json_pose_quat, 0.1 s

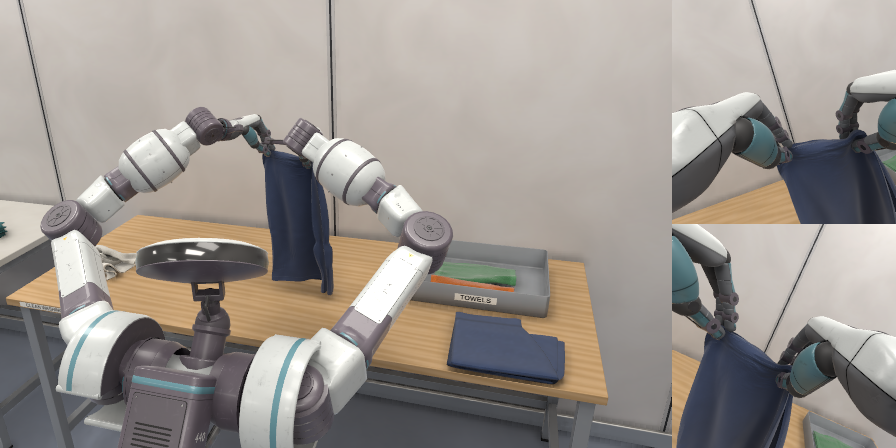R 926 35 1266, 49 17 -86, 87 -1 49, 4, tips 22 48 152, 30 72 154, 5 71 154. L 932 172 1296, 47 -36 -81, -86 1 -50, 0, tips 21 -47 154, 30 -68 156, 5 -68 155. Base. Camera -714 -531 1799, 88 26 -40, 27 -96 -2
{"right": {"position": [0.926, 0.035, 1.266], "rotation": [0.121, 0.669, 0.694, 0.239], "gripper": 0.004, "thumb": [0.022, 0.048, 0.152], "index": [0.030, 0.072, 0.154], "middle": [0.005, 0.071, 0.154]}, "left": {"position": [0.932, 0.172, 1.296], "rotation": [0.058, -0.634, 0.709, -0.303], "gripper": 0.000, "thumb": [0.021, -0.047, 0.154], "index": [0.030, -0.068, 0.156], "middle": [0.005, -0.068, 0.155]}, "base": [0.000, 0.000, 0.000]}

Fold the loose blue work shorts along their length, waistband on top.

{"right": {"position": [0.927, 0.048, 1.251], "rotation": [0.122, 0.669, 0.694, 0.239], "gripper": 0.000, "thumb": [0.023, 0.060, 0.148], "index": [0.030, 0.063, 0.151], "middle": [0.006, 0.068, 0.152]}, "left": {"position": [0.933, 0.186, 1.286], "rotation": [0.057, -0.634, 0.709, -0.304], "thumb": [0.022, -0.059, 0.150], "index": [0.029, -0.059, 0.153], "middle": [0.006, -0.065, 0.153]}}
